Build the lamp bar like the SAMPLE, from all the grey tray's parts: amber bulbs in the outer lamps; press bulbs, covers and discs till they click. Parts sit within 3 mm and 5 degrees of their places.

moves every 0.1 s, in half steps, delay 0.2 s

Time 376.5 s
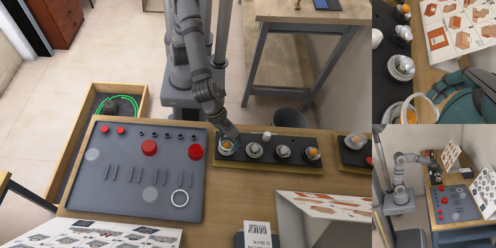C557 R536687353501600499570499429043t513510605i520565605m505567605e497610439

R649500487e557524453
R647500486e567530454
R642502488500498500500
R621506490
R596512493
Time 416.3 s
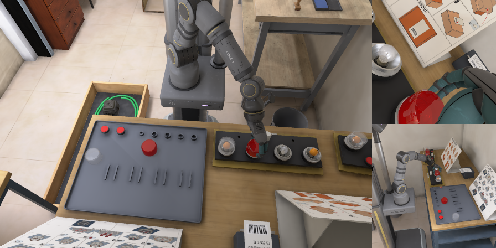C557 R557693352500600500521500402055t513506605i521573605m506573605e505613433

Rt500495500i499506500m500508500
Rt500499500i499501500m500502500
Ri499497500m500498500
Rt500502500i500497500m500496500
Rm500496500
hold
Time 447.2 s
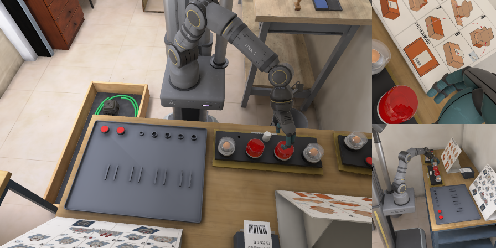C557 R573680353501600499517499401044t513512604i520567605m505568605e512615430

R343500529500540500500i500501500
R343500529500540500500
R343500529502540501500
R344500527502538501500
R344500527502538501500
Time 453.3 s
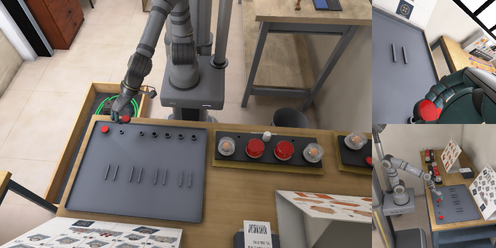C557 R444684378500600500420500439027t513519604i520559605m505559605e491610462

R653500484500452500500
R653500484501452498500
R653502484501450498500
R653502484501450498500
R653502484501450498500
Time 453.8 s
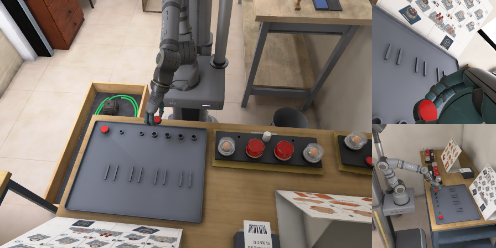C557 R473683375499600500443499418027t513519604i520559605m505559605e490612472

R653502484501452498500e486496478
R653502484501452498500e489492466
R653500484501452498500
R653500484501452498500
R653500484499450497500
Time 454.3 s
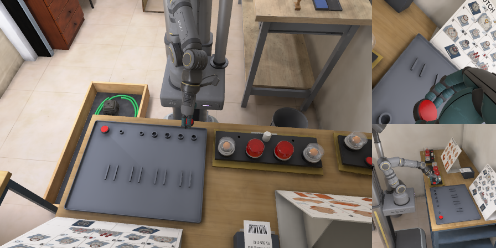C557 R502684372499600500472500404027t513519604i520559605m505559605e487612470

R653502484499450497500
R650506485499452497500
R643524487501454498500
R627544488501460498500
R593562490501470498500
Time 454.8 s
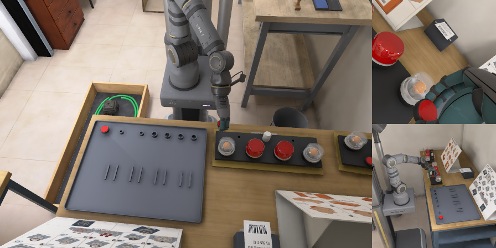C557 R532684369499600500504500400027t513519604i520559605m505559605e490610460

R554568492
R524552496
hold
hold
hold
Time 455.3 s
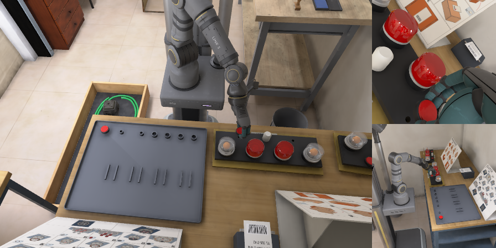C557 R547694368500600500520500402027t513519604i520559605m505559605e498609449

hold
hold
hold
hold
R496500498
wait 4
R497512501
R498524504
R498532504t502510498
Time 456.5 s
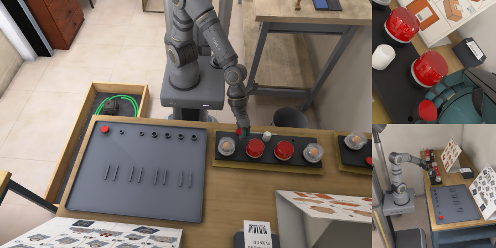C557 R546695368500600500520500402027t513519604i520559605m505559605e498609448

R499532502500498500500
R498528499
R498526499
hold
R498510499
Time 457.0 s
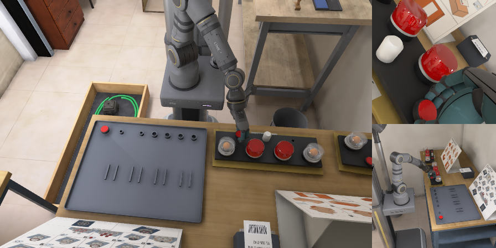C557 R546701368500600500520500402028t514519604i520559605m505558605e499610446

hold
Rt500510498
hold
hold
Rt500505499i500497499m500497499
Rt501500500i500500501m500499500
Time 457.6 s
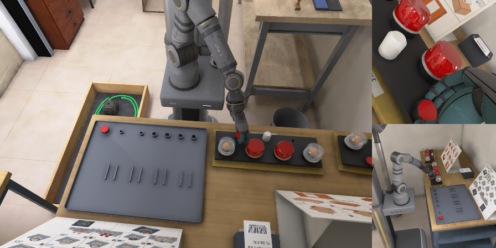C557 R546703368500600500521500402028t514518604i520559605m505558605e500610444

Rt500499500i500501500m500501500
Rt500499500i500502500m500502500
Rt500498500i500502500m500503500
Rt500498500i500503500
hold
Rt499499500m500502500
R498492499t499500500
R498478499
R498472499t499506500i500494500m500494500
Rt499511500i500488500m500488500
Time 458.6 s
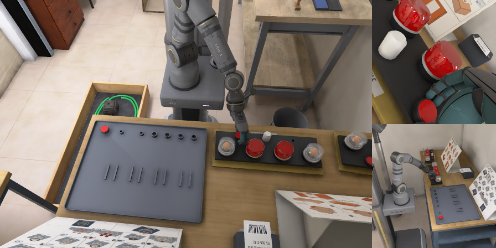C557 R546703369500600500521500402036t514515604i520563606m505563605e500610445

R498488499t500512500i500488500m500488500
Rt500507500i500494500m500494500
Ri500497500m500497500
Ri499497499m500498499
Rt501509497i499494498m500494498
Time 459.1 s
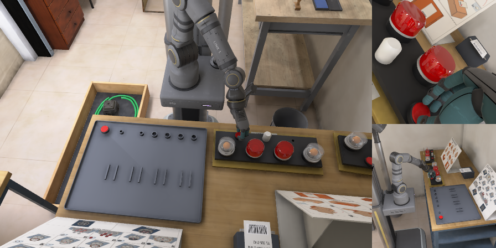C557 R546699368500600500521500402013t513526604i520551606m505552605e499609446

Rt500501500i500499500m500499500
R498502499t500507498i500497499m500497499
R498506499t499497501i500503501m500502501
R498512499
R498516499t500497501
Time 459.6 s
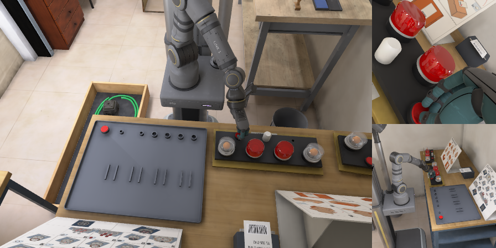C557 R546699368500600500521500402003t513532603i520547605m505548604e499609446

R498518499
R498524499m500502500
R498530499t500499501
R498536499i501502501
R498536499t501498501
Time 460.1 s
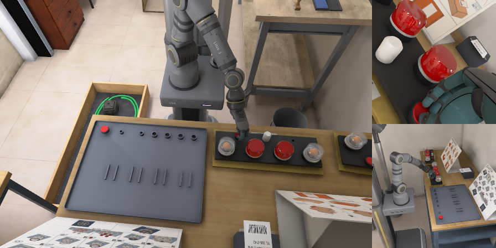C557 R546700368500600499521499402007t512529604i519549605m505549605e499609446

R496538498m501501501
Ri502503500
R503502495500500500500t501497502i502504501m501502502
Rm500502501
Rt501496502i501504501m500502501
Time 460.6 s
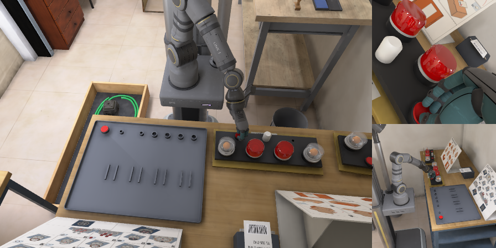C557 R546700368501600499521499402008t512529604i520549605m506550605e500609445

Rt502496501i500502500
Ri499499500
Rm500499500
R498502499
R498500499
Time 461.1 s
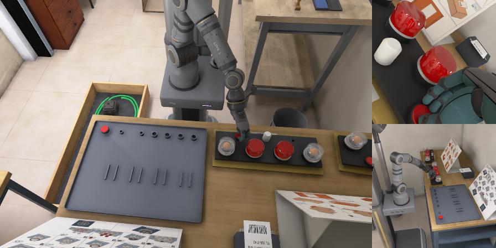C557 R547700368501600499521499402013t511527605i521552606m506552606e499610446

R498498499t504498500
Rt503499500i500499499
R498500499502500501500t503500500m500499500
R498502499501500503500t500502500i500499500
R497498501t499502500
R497494503t498499499i500502500m500503499
R497492503t498492499i500508500m500508500
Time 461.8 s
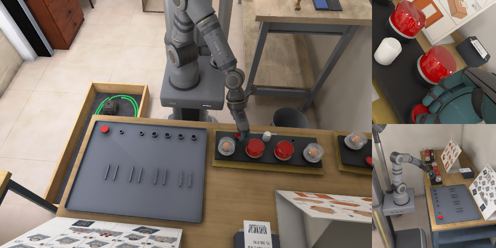C557 R547700368501600500521500402011t515527605i520550605m506550606e499610446

Rt499487500i500514500m500514500
Rt499488500i500512500m500512500
hold
Ri500503500
hold
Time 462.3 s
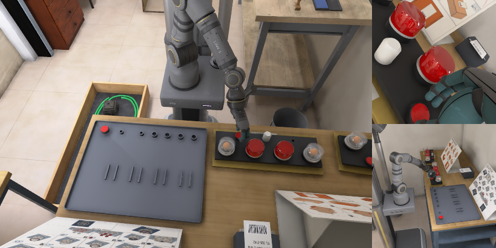C557 R546699368500600500521500402033t513517605i520562605m506562605e499609446

hold
R498502499
R498512499
R498526499t500503500i500498500m500498500
R498526499t500506500i500495500m500495500
Ri500495500
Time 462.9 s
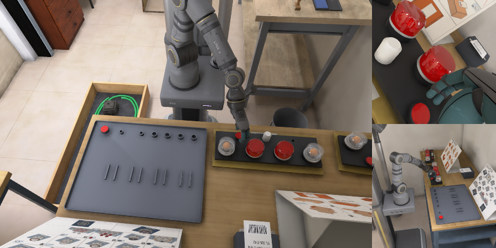C557 R546700368500600500521500402039t512514604i520565605m506565605e499609446

Rt500505500i500495500m500495500
Rt500499500i500495500m500495500
Ri500499500m500495500
Rt501504499i499498499m500499499
R498502499t501510498i499497499m500499499
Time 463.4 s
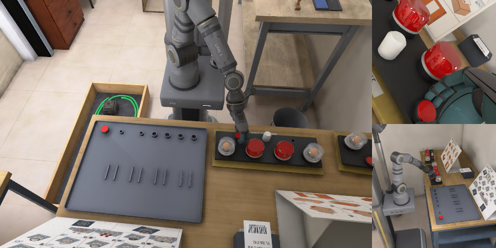C557 R546702368500600500521500402030t512517605i520559606m506559605e500610444

Rt502513498i499495499m499497499
Rt501512498
Rm500496499
hold
hold
R498496499
R498494499
R499492497
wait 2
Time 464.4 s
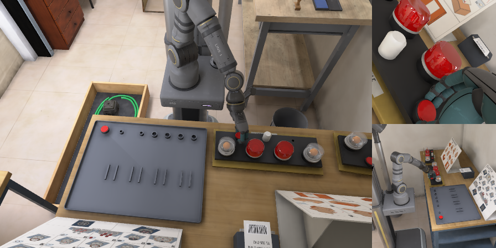C557 R546702368500600500521500402028t512519604i520559605m506559605e500610445

hold
hold
Rt501505499i500497499m500498499
Rt500501500i500501500m500501500
R498498499t500499500
Rt500498500i500503500m500503500
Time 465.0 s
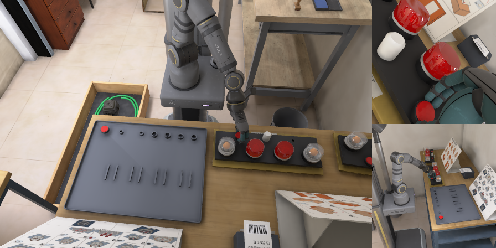C557 R546702368500600500521500402027t512518604i520558605m506558605e500610445

Rt500498500i500503500m500503500
Rt500497500i500504500m500504500
hold
Rt501499500
hold
hold
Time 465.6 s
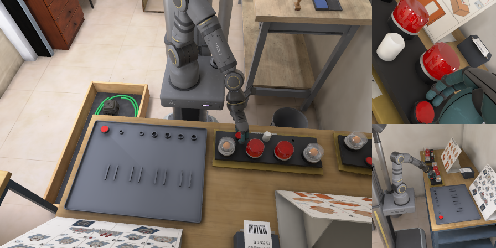C557 R546702368500600500521500402036t512515604i520563605m506563605e500610445

R498472499
R494446499502502501500t500498500i500503500m500503500
R471416502500508500500t500496500i500504500m500504500
R440406505502516501500
R403422510501526498500
R373448512501534498500
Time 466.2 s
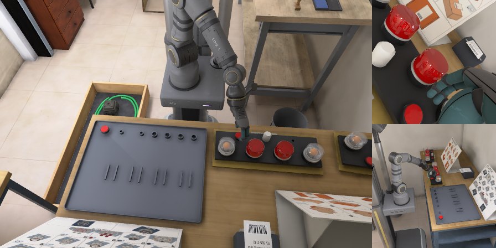C557 R545694368500600500519500402041t512512604i520566605m506566605e498609448

R355476514500540500500
R346490513500542500500
R344498514502542501500
R344500514502542501500
R344500514502544501500
